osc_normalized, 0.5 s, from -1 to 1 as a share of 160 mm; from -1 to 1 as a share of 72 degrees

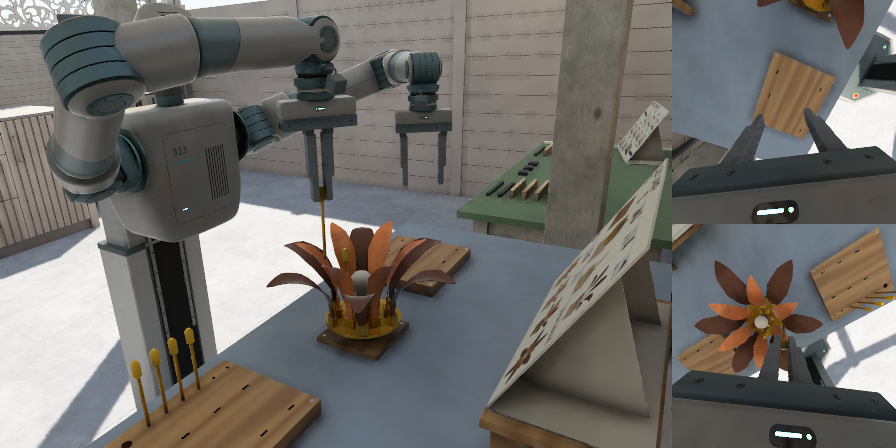R 519 -70 320, 0 -1 -100, -63 -77 1, 12. L 536 328 246, 0 0 -100, -87 -50 0, 73. Base. Camera 1031 -770 578, -53 77 -34, 83 55 -5

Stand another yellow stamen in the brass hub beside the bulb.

[0.071, 0.145, -0.490, -0.001, 0.000, 0.076, 0.99, 0.000, 0.000, 0.000, 0.000, 0.000, 0.000, -0.14, 0.000, 0.000, 0.000]
